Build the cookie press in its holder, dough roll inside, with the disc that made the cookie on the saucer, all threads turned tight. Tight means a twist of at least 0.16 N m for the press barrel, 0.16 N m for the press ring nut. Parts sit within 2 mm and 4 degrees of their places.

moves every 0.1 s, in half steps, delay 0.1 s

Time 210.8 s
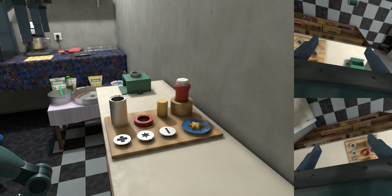C523 R439517350500600501472499596110e414474280 L416516420500600499473501596110e380473487

hold
B504500501
B515501502
B530503504
B544505505
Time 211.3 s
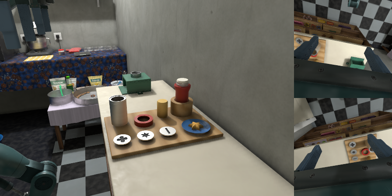C523 R442516352501600501472499596110e416474281 L419516422500600499472501596110e382473487

B555506507
B560506507
B561506507
B558506507
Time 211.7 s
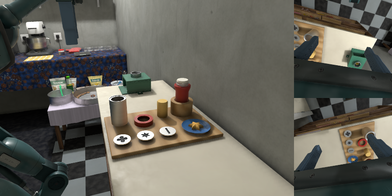C523 R465517363500600501470499595110e438474291 L440516432500600499470501596110e400473496

B550505507
B539504505
B525502503
B511501501
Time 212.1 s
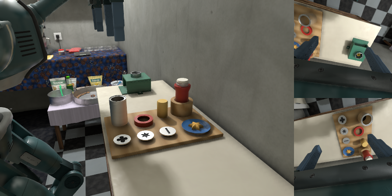C523 R484517373500600501468499595110e460474301 L458517442500600499469501595110e418473506

hold
hold
hold
hold
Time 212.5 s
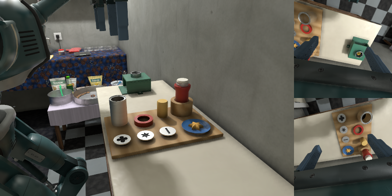C523 R484516373500600501468499595110e463474302 L459516442500600499469501595110e421473507

hold
hold
R494520513500492500466 L519514497489488505466
R492542527500484500500 L539530493477476508500
R489562541498480501500 L561546491466464513500
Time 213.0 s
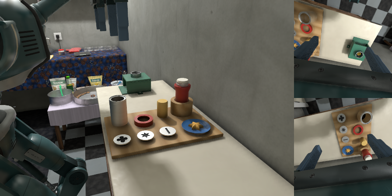C523 R484518374500600501466499594105e463475302 L460517442499600497466503594106e421474507

R483574550498480501500 L573554490458456516500
R482580553500480500500e532502544 L580558487455452518500
R482580553502480499500e531504547 L582558486455452518500
R483578550502480499500e532508551 L581554484456452517500
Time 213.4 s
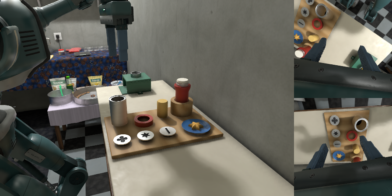C523 R481533384500600500453500588076e470476310 L475528439492594467439521576076e426487510

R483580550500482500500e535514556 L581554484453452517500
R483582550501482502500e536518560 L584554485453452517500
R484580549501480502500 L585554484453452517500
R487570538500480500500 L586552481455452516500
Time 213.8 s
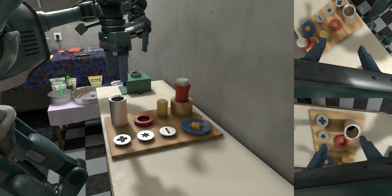C523 R478550395500600500441500581076e477478321 L492540436497578437414530541076e430501511

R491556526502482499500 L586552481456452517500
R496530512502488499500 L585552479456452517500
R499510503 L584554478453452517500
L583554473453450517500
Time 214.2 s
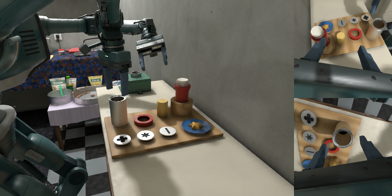C523 R476562400500600500431500573076e482483330 L510551432513555418403524500076e433517509

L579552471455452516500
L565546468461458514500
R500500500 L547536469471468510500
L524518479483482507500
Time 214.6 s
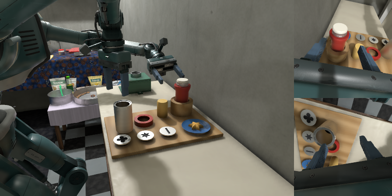C523 R476562401500600500431500573076e482483330 L525563426537531412407505463076e435534502

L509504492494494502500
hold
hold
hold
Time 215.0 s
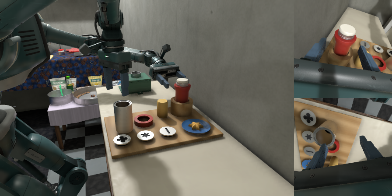C523 R476562401500600500431500573076e482483330 L528565424543526413410500456076e436538499

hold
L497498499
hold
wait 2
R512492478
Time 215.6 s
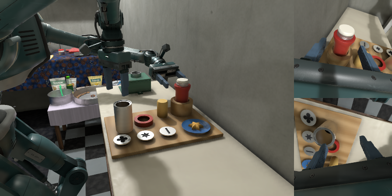C523 R476562401500600500431500573076e482483330 L528565424543526413410500456076e435538499

R523488456
R527498446
R524512453e486510454
R514512474 Le501494502
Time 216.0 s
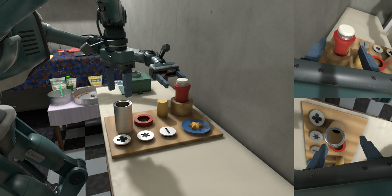C523 R480560393500600500431500573076e480484321 L528565423543526413410500456076e435538499

R506504491
hold
hold
R499522498
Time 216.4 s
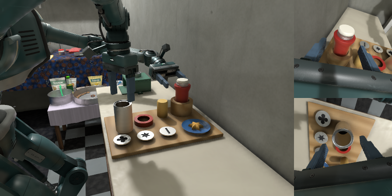C523 R481562390500600500431500573076e479485318 L528565424543526413410500456076e436538499

R499542498
R499550498
R500544500
R500534500
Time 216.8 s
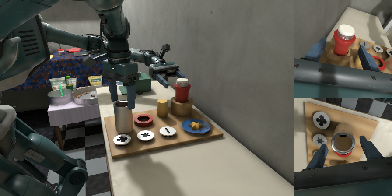C523 R481569389500600500431500573076e481488319 L528565424543526413410500456076e436538499

R500524500
R500512500
hold
hold
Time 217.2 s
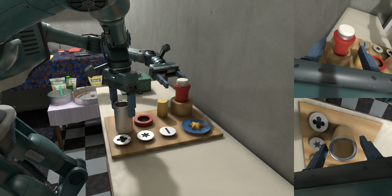C523 R481574389500600500431500573076e482491320 L528565424543526413410500456076e436538499

R501500502501500502475
hold
R500500500
hold
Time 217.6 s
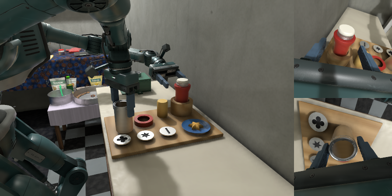C523 R481575389500600500431500573060e482491320 L528565424543526413410500456076e436538499

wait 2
R500500500499500498494
hold
R500500500500500500500
hold
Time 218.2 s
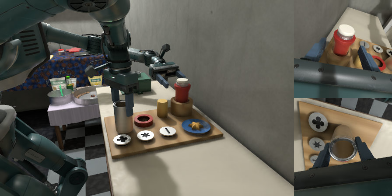C523 R481575389500600500431500573056e482491320 L528565424543526413410500456076e436538499

hold
hold
hold
R503476501
R507448503
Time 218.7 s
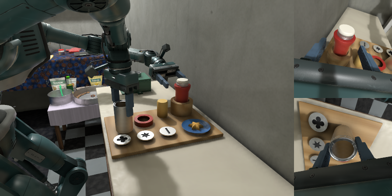C523 R481574389500600500431500573056e482491320 L528565424543526413410500456076e436538499

R521426513e486464497
R537420523
R553424532
R562430538 L502502496500500500489
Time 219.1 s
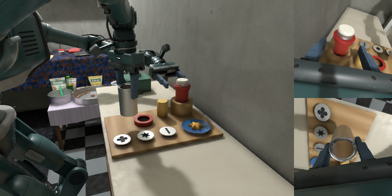C523 R487559393500600500431500573056e480485320 L528565424543526413410500456076e436538500

R568438541 L508518483
R572442543e506482549 L515534468
R575450544 L521538455
R577454547 L522532454
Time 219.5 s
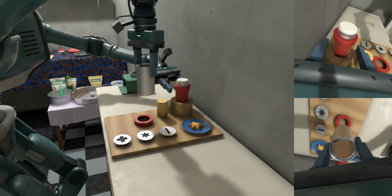C523 R502546401500600500431500573056e481481328 L530569419543526413410500456065e437540496

R580460548 L518520466
R581464549 L510512479500498500474
R584472550 L504504492
R581484549 L501502497
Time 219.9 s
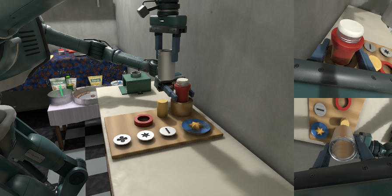C523 R519538410499600500431499573056e483482342 L533573412543526414411500455057e441543488

R568504541e502520578
R548520528
R527518511
R509508503
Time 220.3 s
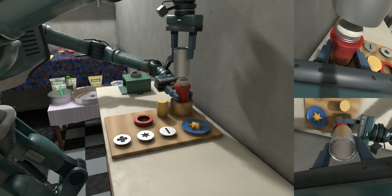C523 R531539417500600500431500573056e485486358 L533573412543526414411500455047e441543487

R503500501
hold
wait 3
L503500501
hold
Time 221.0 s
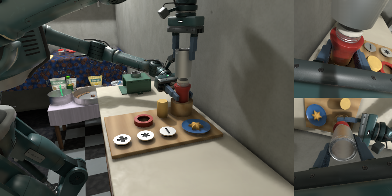C523 R532540418500600500431500573056e485487359 L533573412543526414411500455047e441543487

hold
hold
R501510494
R503520491
R502524492
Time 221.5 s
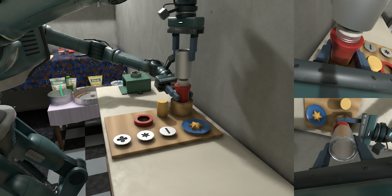C523 R532541417500600500431500573056e485487358 L533573412543526414411500455047e441543487

R501522497
R500518500
R500514500
R500508500
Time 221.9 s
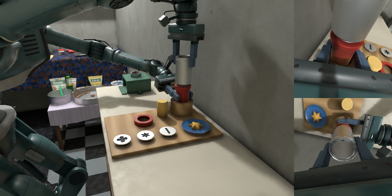C523 R532545416500600500431500573056e486489357 L533573412543526414411500455047e441543487

R500504500500506500500
R502504499500544500500
R502504499500586500500
R502504499500606500500e495486503
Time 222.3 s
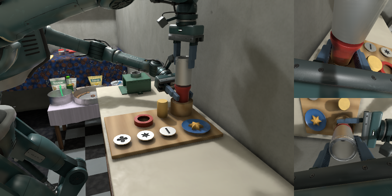C523 R532546416500600500448500585056e486489357 L533573412543526414410500455047e441543487

R502504499498612501500
R502504499498612501500
R501504497500612500500
R501504497500612500500
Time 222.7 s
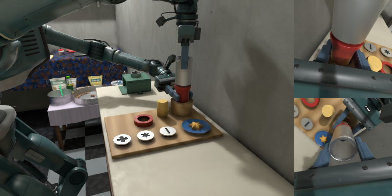C523 R532546416500600500525500597056e485487358 L533573412543526414410500455047e441543487

R501504497498610501500
R499504498497610499500e493486507
R499504498497612499500
R499504498498612501500
